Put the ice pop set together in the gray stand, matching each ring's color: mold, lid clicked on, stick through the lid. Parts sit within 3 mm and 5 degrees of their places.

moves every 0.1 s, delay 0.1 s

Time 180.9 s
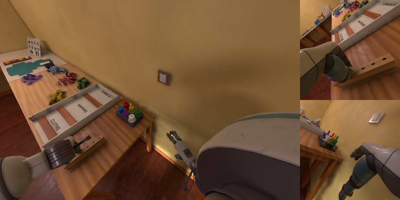C544 R536666316479582553470443576119t521486652i530630654m506630654e596609165 L388658306498600501581502442000t522455654i524425655m509445593e342569204

Lt500495498i500505498m500500499
Lt501489496i501510497m500501496
Lt501486495i502514496
Li502513496m500500496
L500498500i502514496m500500496
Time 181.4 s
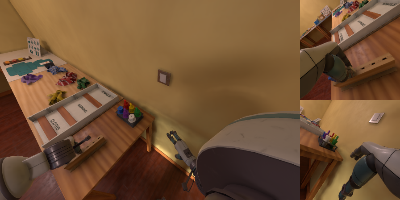C544 R536666316479582553470443576119t521486652i530630654m506630654e596609165 L388659306498600501581502442000t521454653i524426655m509446590e342569204

L500489500m500500496
L500478500m500500496
L500466500e496484496
L500457501t502486495m500500496e495479496
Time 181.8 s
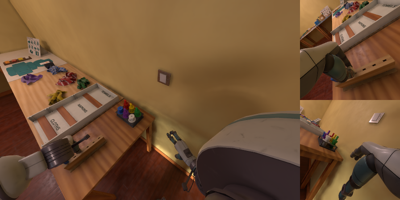C544 R536666316479582553470443576119t521486652i530630654m506630654e597609165 L389654306498600501581502441000t521454653i524427655m509446585e342568203

L503452503500502500500e496478498
L507453507500505500500m500500496e497480502
L515469517500510500500e499488513
L524488526499515500500t502487496i502513495m500499498e501496523
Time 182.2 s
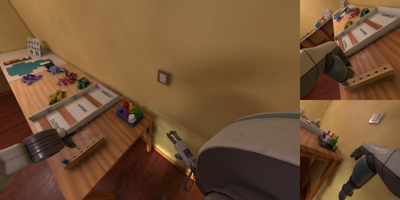C544 R536666316479582553470443576119t521486652i530630654m506630654e596610165 L390635307498600502579502439000t521454653i524427655m509446581e340559202

L529498531499518500500e503500528
L529499531500519500500e503499526
L529500530501519499500e504499525
L529499529501519499500e504500525
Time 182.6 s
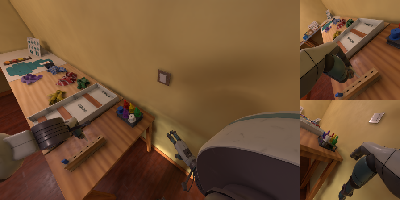C544 R536667316479582553470443576119t521486652i530630654m506630654e596610165 L401631319498600501561502421000t521454653i524427655m509445579e341558213

L529498530501519499500e505499526
L529500530500519500500e507499527
L529500531500519500500e508498527
L529500531501519499500e508497527
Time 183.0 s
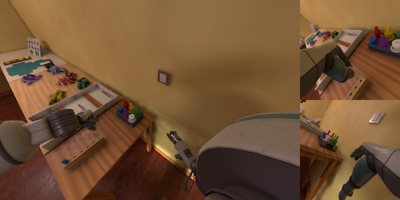C544 R536666316479582553470443576119t521486652i530630654m506630654e596609165 L414631332498600501537502407000t521454653i524427655m509445579e344557225

L528501530501519499500e508498527
L528499529501519499500e509497528
L529499530500519499500e511495529
L529500530500519499500e513495530
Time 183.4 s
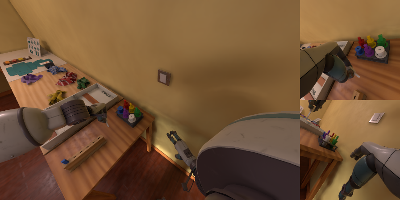C544 R536666316479582553470443576119t521486652i530630654m506630654e596609165 L426630345499600502509502400000t521454653i524427655m509445579e348555238

L529499531501518499500e514494530
L529500530501518499500
L528500530500519499500
L528501530500519499500
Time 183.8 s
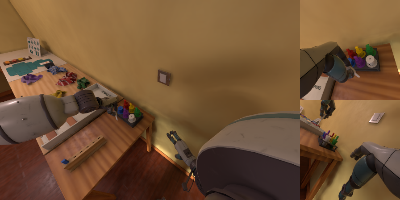C544 R536666316479582553470443576119t521486652i530630654m506630654e596609165 L439630358500600502482502402000t521454653i524427655m509445579e354553252

L526506528501517499500e519495530
L523509525501515499500
L517509518500511500500
L512508512500508500500
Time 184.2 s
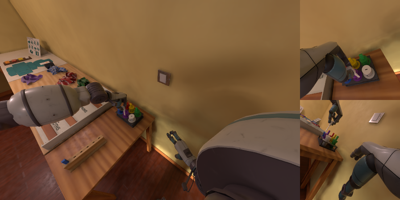C544 R536666316479582553470443576119t521486652i530630654m506630654e596610165 L450632370501600502457502410000t521454653i524427655m509445579e362550265

L505504506
hold
L500500499
hold
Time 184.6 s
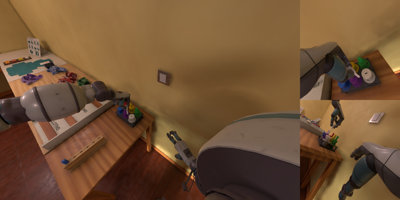C544 R536666316479582553470443576119t521486652i530630654m506630654e596609165 L453634374501600501451501413000t521454653i524427655m509445579e365551269

L502500499501500499500
L508499495502500498500
L514500490504499497500
L516502490
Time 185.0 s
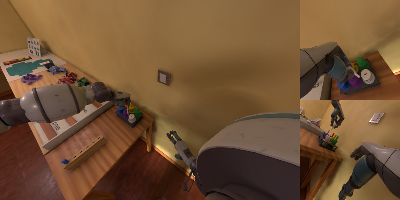C544 R536666316479582553470443576119t521486652i530630654m506630654e596609165 L455634373502600503451504413000t521454653i524427655m509445579e364552268

L513505492
L508505497
L503507500
L500508500e501501502
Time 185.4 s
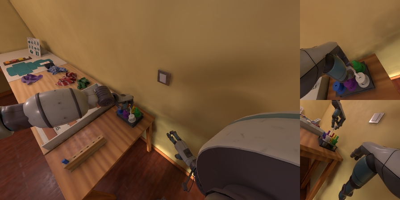C544 R536666316479582553470443576119t521486652i530630654m506630654e596609165 L460635370504600506451507413000t521454653i524427655m509445579e364556268

L500509499
L500506500
L500502500
hold
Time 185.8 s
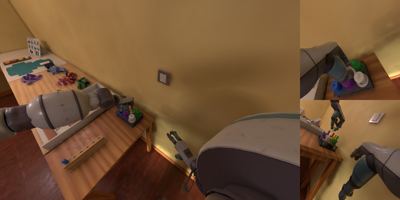C544 R537666316479582553470443576119t521486652i530630654m506630654e597609165 L460639370504600506451507413000t521454653i524427655m509445579e365557268

hold
L500509500
L500517500
L500523500
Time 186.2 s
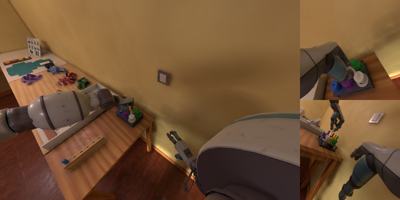C544 R536666316479582553470443576119t521486652i530630654m506630654e596609165 L460641370504600505451507413000t521454653i524427655m509445579e365558268

L499522501
L499518500
L499510500t502490497i502510497
L500506500t501497499i501503499
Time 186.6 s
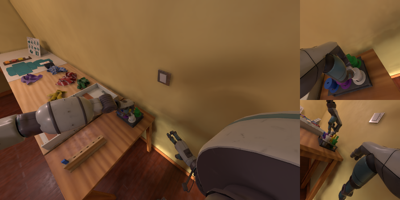C544 R537666316479582553470443576119t521486652i530630654m506630654e597609165 L460649370504600505451507413000t521454653i524427655m509445579e366564267

L500505500t500501500i500499500
hold
Lt500501500
L500501500t500501500i500499500
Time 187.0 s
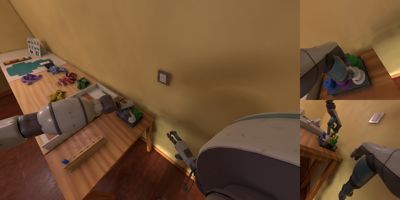C544 R536666316479582553470443576119t521486652i530630654m506630654e596609165 L460651370504600506451507413000t521455653i524425655m509445579e366565268

Lt500503500i499497500
Lt500508500i499493500m500500502
Lm500503505
Lt500505500i499498500m500501509
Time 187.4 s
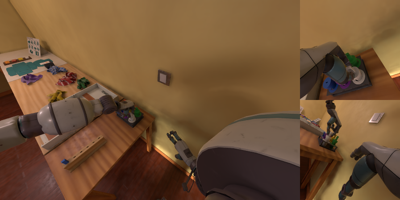C544 R536666316479582553470443576119t521486652i530630654m506630654e597609165 L460651370504600506451507413007t521461653i523421655m509445580e367566267

Li500501500m500500505
Lm500500503
L500495500m500500503e500493501
L500486500
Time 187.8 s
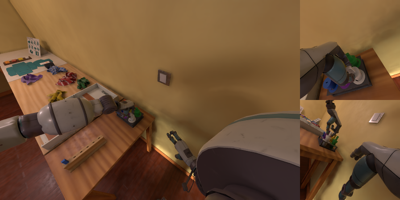C544 R536666316479582553470443576119t521486652i530630654m506630654e597609165 L460651370504600506452507413010t521464653i523420655m509446587e367565267

L498474499t500503500i499497500m500500503
L496466495499498500500m500500503
L487466489499494500500i500498500e486482487
L474482477499488500500m500499502e479494473
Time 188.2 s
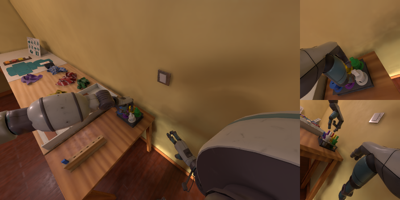C544 R536666316479582553470443576119t521486652i530630654m506630654e596610165 L458639369504600506454507412013t521466653i523418655m509447591e364559266

L465498467499483500500e475507462
L462503464499481500500e476512458
L461504465499481501500e479510458
L462507465499481501500e482509459
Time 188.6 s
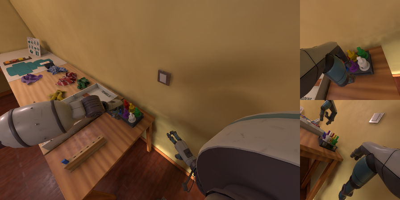C544 R537666316479582553470443576119t521486652i530630654m506630654e597609165 L444637355503600505477506403014t521466653i523418655m509446592e355560252

L463506465499481501500e483508459
L463506465499482501500e485507459
L462506465499482501500e487506460
L461506465498481500500e489504460
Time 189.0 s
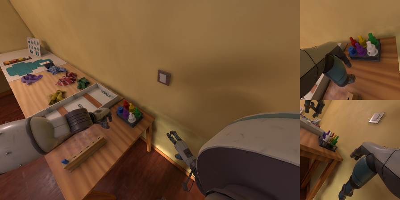C544 R536666316479582553470443576119t521486652i530630654m506630654e597609165 L427639340500600505504505400014t521466653i523418655m509446592e347564234

L462507465498481500500e490503461
L462506466498481501500e492501462
L462507465498481501500e493501462
L462506465499481500500e494499462
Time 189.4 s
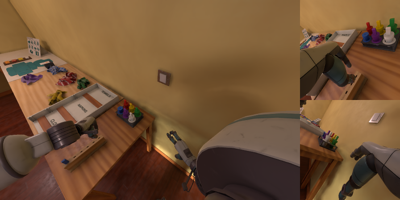C544 R536666317479582553470443576119t521486652i530630654m506630654e597610165 L411642325500600503532503405014t521466653i523418655m509446592e343565216

L462507465499482500500e495498462
L462506465498482500500e497497463
L462505465498481500500e498496464
L462506465498481500500e499495465
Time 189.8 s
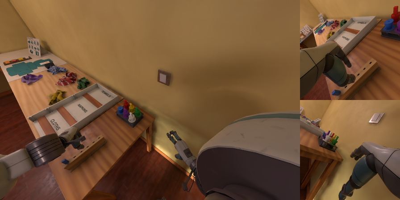C544 R536666316479582553470443576119t521486652i530630654m506630654e597609165 L394644310500600502557502418014t521466653i523418655m509446592e341564199

L463507467498482500500e500495467
L466505470499484501500e501494471
L472505474499486501500
L480504481499490500500
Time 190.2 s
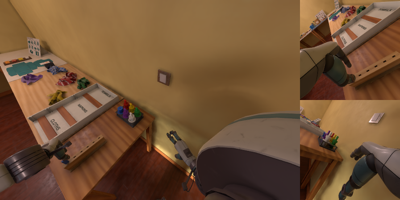C544 R536666317479582553470443576119t521486652i530630654m506630654e597610165 L379646296500600501576501435014t521466653i523418655m509446592e341562184

L488502489499494500500
L494500496
hold
hold
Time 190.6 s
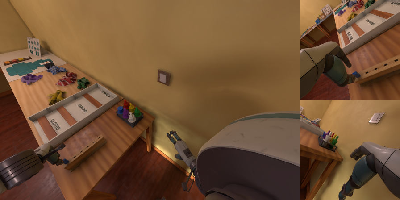C544 R536666316479582553470443576119t521486652i530630654m506630654e596610165 L375647291500600500581500441014t521466653i523418655m509446592e341561178

hold
L502510500501500501500
L504520499t500499500i500502500
L503524499501500501500
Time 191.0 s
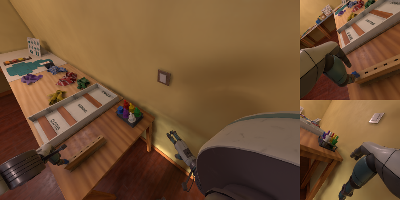C544 R536666316479582553470443576119t521486652i530630654m506630654e596610165 L375650291499600501581501441014t521466653i523418655m509446592e341562179

L500520500t501495499i501505499m500500498
L500516500t500498500i500502500m499500500e500504505
L500511500t500497500i500504500
L500505500t500498501
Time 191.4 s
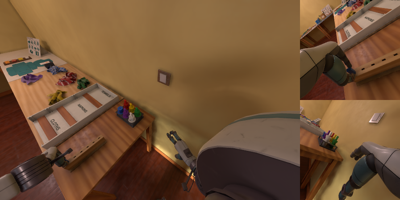C544 R536666316479582553470443576119t521486652i530630654m506630654e597609165 L376658291499600501581502441009t521463653i524421655m508446592e342565181

Lt500497500i500504500m500500501
Lt500496500i501504500
Lt500496500i501504500
Lt500496500i501504500
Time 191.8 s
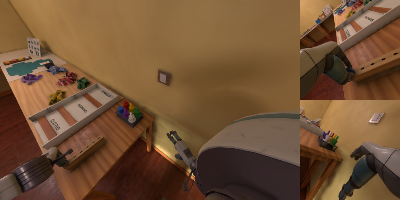C544 R536666316479582553470443576119t521486652i530630654m506630654e596609165 L376659291499600501581502441003t521460653i524426655m508446593e342566181

Lt500496500i500504500
Lt500501500i499500500
Lt500496498i500505498m500500499
Lt501490497i502510496m500501496
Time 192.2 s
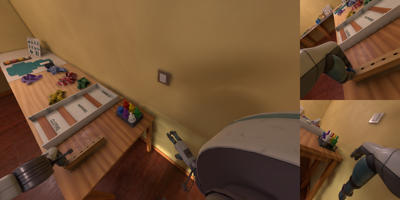C544 R536666316479582553470443576119t521486652i530630654m506630654e596609165 L376658291499600501581502441001t521458653i524428655m508446593e342566181

Lt501486496i502513496
L500498500m500500496
L500490500i502512496m501500496
L500479500m501500496
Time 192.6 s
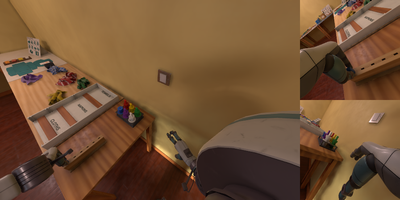C544 R536666316479582553470443576119t521486652i530630654m506630654e597609165 L376658291499600501581502441000t521456653i524429655m508446588e342566181

L500466500m500500496
L500457501m500500496
L502451504500501500500e497480497
L505453511499504500500m500500496
